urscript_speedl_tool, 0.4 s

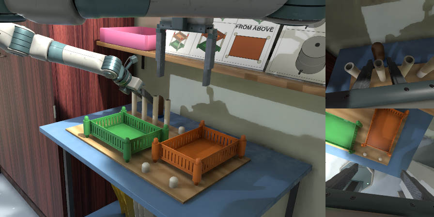R 60 186 783, 0 100 0, 84 0 -55, 128. L -49 411 1276, 53 64 56, 73 0 -69, 42. Base. Camera 1275, 1 34 94, 100 -4 0

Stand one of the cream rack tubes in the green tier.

speedl(in_tool([0.000, 0.000, 0.000, 0.00, 0.00, 0.00]), a=5) # right
rq_move(0) # right
speedl(in_tool([-0.002, 0.001, 0.000, 0.00, -0.01, 0.00]), a=5) # left
rq_move(255) # left
set_base([0.000, 0.000, 0.000])
